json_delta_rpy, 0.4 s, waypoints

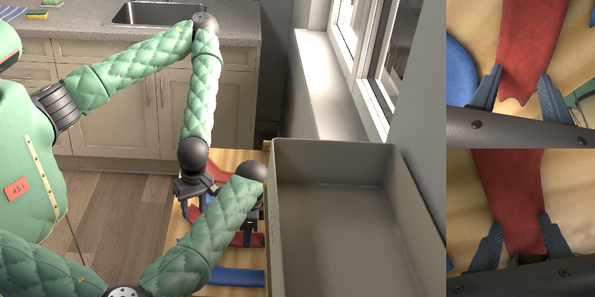R 712 152 16, 0 -1 -100, -24 97 0, 44. L 536 204 15, 0 0 -100, -69 -72 0, 44. Camera 897 -751 933, -23 79 -56, 96 29 3

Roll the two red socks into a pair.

{"right": {"position": {"x": 0.1, "y": 0.1, "z": -3.0}}, "left": {"position": {"x": 0.2, "y": 0.0, "z": -3.2}}}
